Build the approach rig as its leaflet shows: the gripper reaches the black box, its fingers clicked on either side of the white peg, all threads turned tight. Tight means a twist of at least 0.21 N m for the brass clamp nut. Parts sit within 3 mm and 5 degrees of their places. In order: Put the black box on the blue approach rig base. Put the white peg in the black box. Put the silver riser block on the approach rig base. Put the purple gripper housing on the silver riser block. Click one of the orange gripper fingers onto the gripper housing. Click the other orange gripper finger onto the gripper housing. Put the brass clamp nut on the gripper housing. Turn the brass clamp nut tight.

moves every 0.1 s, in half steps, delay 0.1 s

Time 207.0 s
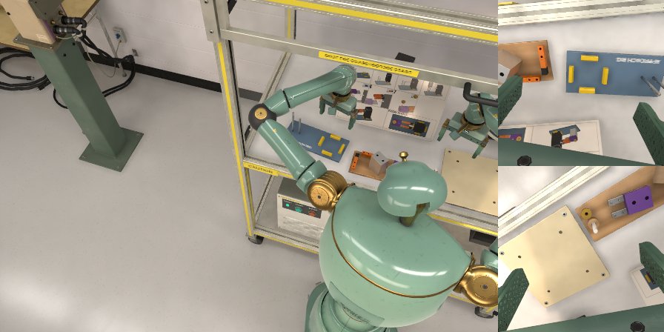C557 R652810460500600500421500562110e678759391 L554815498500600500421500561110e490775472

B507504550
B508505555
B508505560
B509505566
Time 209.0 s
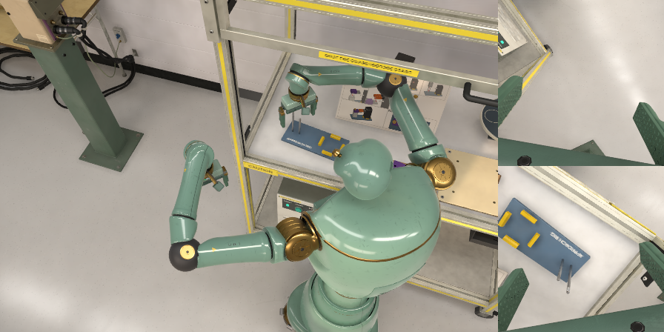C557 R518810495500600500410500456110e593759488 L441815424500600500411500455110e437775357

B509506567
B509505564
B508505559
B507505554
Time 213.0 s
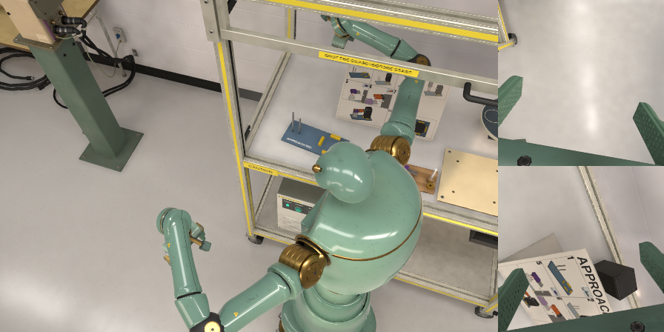C557 R574798583516584552551448568110e621772516 L430815373500600500437500423110e455775306

R573488580524550530500
R553492556517534522500
R528494531512520512500
hold
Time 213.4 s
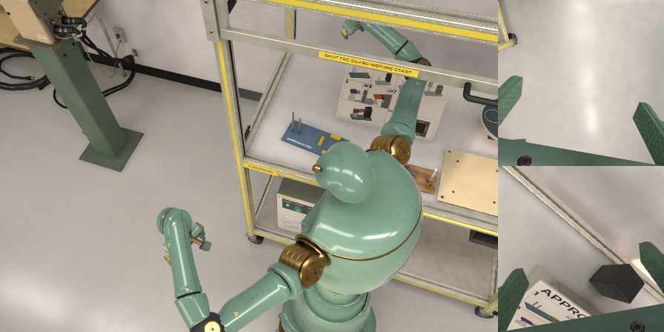C557 R588796598518579558579453539110e623776516 L430815373500600500437500423110e455775306

R502496501
hold
R506500501499502502500
R529506506496516511500
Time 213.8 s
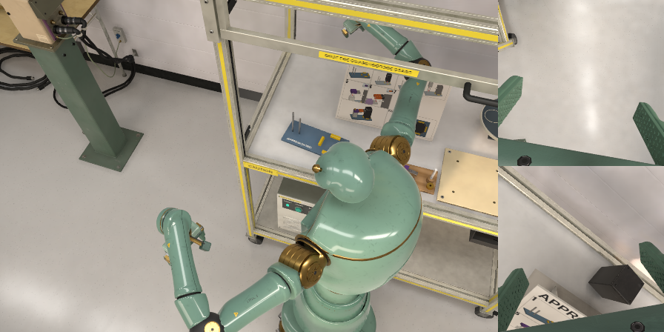C557 R588795599519579559580453537110e623776516 L430815373500600500437500423110e455775307

R559514509492532521500
R588522517491548527500
R608528522490560533500
R613534520490564533500
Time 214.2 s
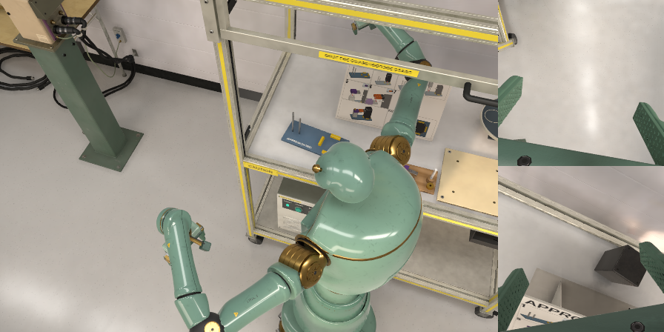C557 R603799602520585549594469515110e624778516 L430815373500600500437500423110e455775307

R609540516490562529500
R597548508491554523500
R586560500492546518500
R573570494494536515500
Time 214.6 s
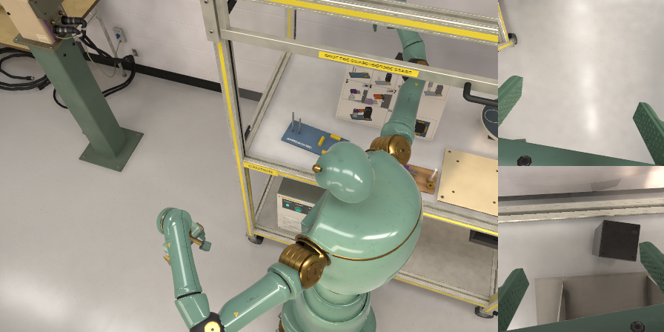C557 R625809604519592533596489474110e622778517 L430815373500600500437500423110e455775306

R564576489496530514500
R559580486497526512500
R553578485497522510500
R542562488498516508500
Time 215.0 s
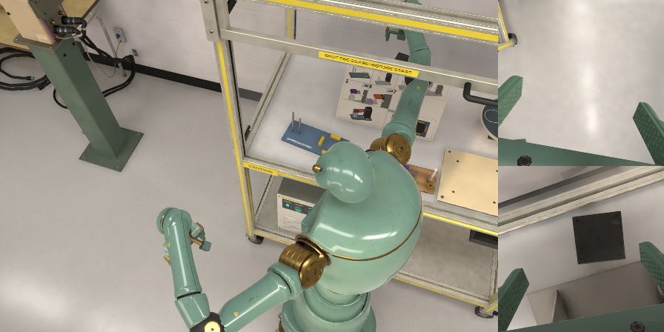C557 R639826601516595526589497454110e626785516 L430815373500600500437500423110e455775306

R531544490499512506500
R517522494
R504506498499502502500
hold
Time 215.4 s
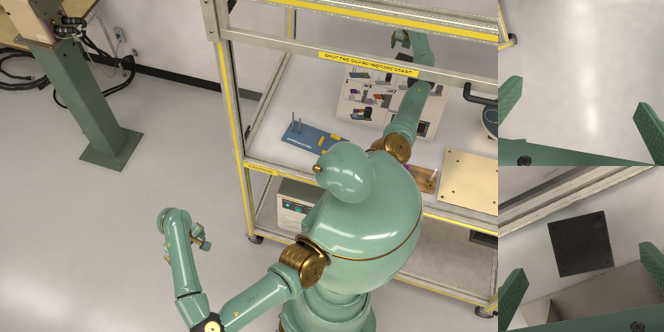C557 R645834600515596524585500447110e629789515 L430815373500600500437500423110e455775307

hold
R500498500
hold
R500508500
R500524500
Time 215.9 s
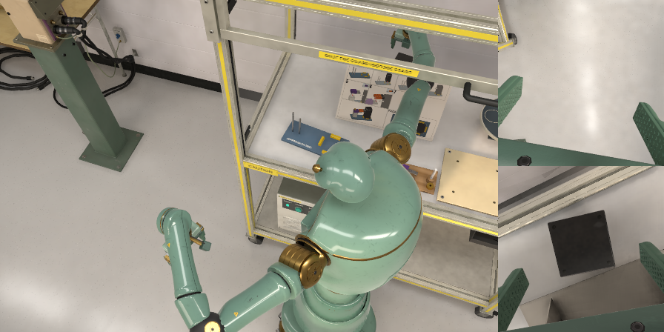C557 R644834600514596523585500447110e629788515 L430815373500600500437500423110e455775307

R502544501
R502558501
R502562501
R500560500
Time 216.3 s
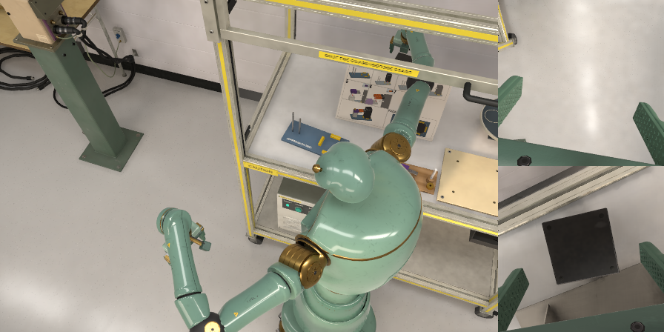C557 R645843600515596523585500447110e629791515 L430815373500600500437500423110e455775307

R499554502
R500548500
R500538500
R500530500
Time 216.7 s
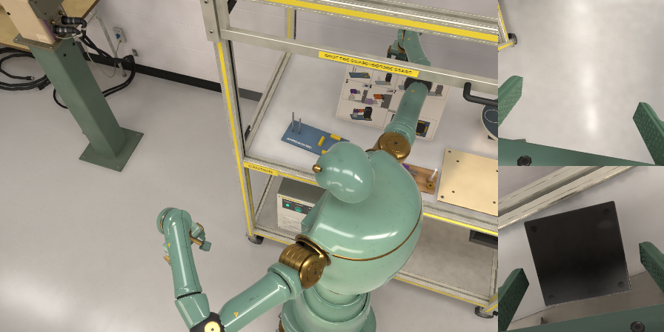C557 R645855600515596523585500447110e628794516 L430815373500600500437500423110e455775306

R500518500
R501506498
hold
hold
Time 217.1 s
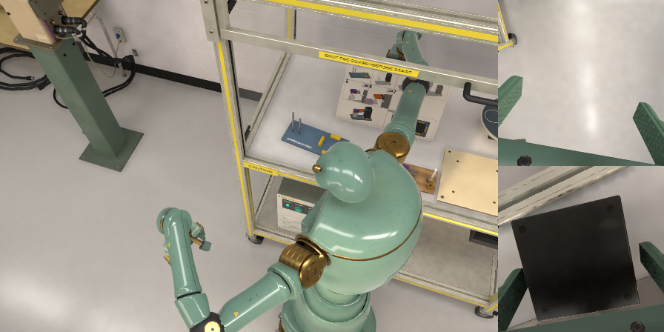C557 R645859600515596524585500447110e627796517 L430815373500600500437500423110e455775307

R500500500500500500460
R500500500500500500460
R500500500500500500468
R501498498
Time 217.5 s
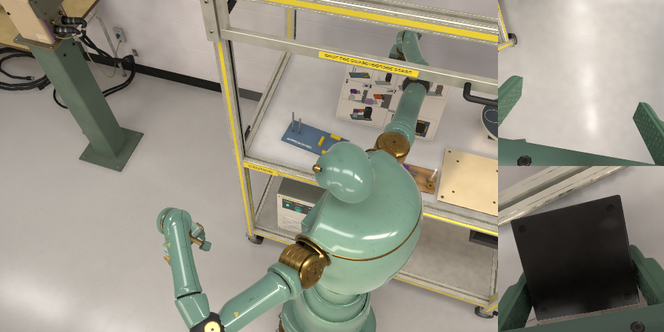C557 R645859600515596524585500447078e627796517 L430815373500600500437500423110e455775307

hold
hold
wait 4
R498498499
hold
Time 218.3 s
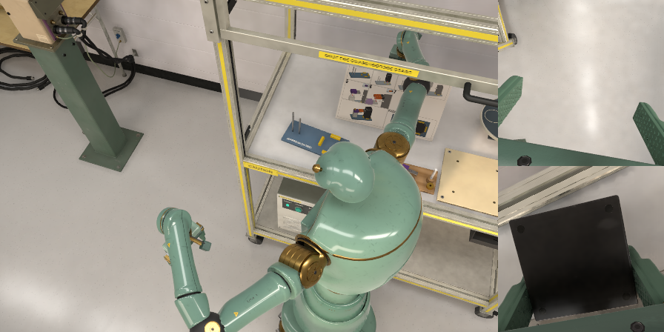C557 R645859600515596524585500447078e627796516 L430815373500600500437500423110e455775307

hold
hold
R500472500
R497446501
R479422504503498499500
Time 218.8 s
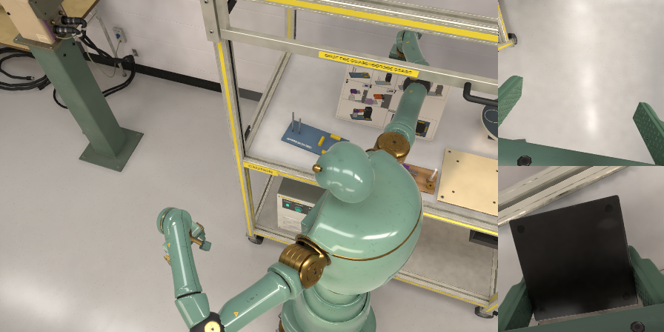C557 R645857600515596523585500447078e628795516 L430815373500600500437500423110e455775307

R457406510
R438400515504496498500
R426404519505494496500
R421406521506492497500e461456512
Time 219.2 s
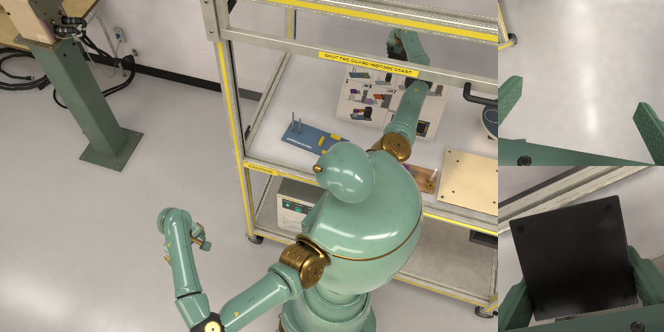C557 R636839602515596525586500449078e627790516 L430815373500600500437500423110e455775307

R417406519509492496500
R415402518513492494500
R416406516516492493500
R416410516517492494500
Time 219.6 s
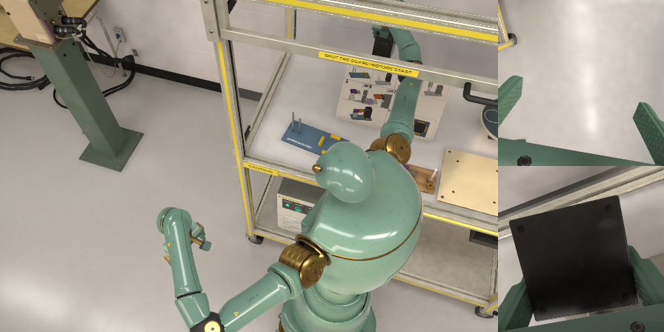C557 R619819607517593532589500454078e619781519 L430815373500600500437500423110e455775307

R415408515520490493500
R415408515521490492500
R415408515521492492500
R416408513521492492500
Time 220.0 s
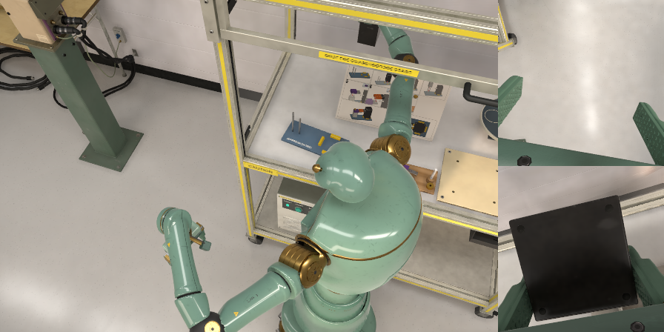C557 R601800611519587546592501460078e611773519 L430815373500600500436500423110e455775307

R420412513521492492500
R433426512518494492500
R452448507513496494500
R477472503
